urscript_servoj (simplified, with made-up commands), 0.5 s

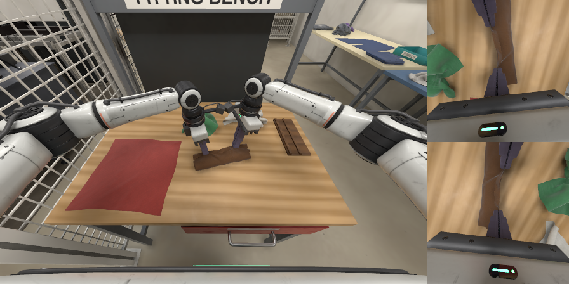R joints 76 23 -78 73 82 -88 -56, 539 -96 908, -4 14 -99, 97 26 0, 2. L joints 79 20 -86 83 82 -81 -12, 504 34 908, 3 -14 -99, -97 -26 0, 2. Torso joints 402. Base. Head 0 49. Camera 148 0 1369, 66 0 -75, 0 -100 0
right: servoj([1.3208, 0.3953, -1.3594, 1.2704, 1.4357, -1.5307, -0.9845])
right: rq_move(252)
left: servoj([1.3847, 0.3468, -1.5032, 1.4546, 1.4294, -1.4183, -0.2115])
left: rq_move(252)
set_torso([0.402])
set_base([0.000, 0.000, 0.0000])
set_head([-0.0006, 0.8498])

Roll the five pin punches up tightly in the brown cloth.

right: servoj([1.2989, 0.3282, -1.3711, 1.1296, 1.4130, -1.4873, -1.0571])
right: rq_move(253)
left: servoj([1.3464, 0.3214, -1.5060, 1.3522, 1.4050, -1.3845, -0.2877])
left: rq_move(255)
set_head([-0.0006, 0.8487])
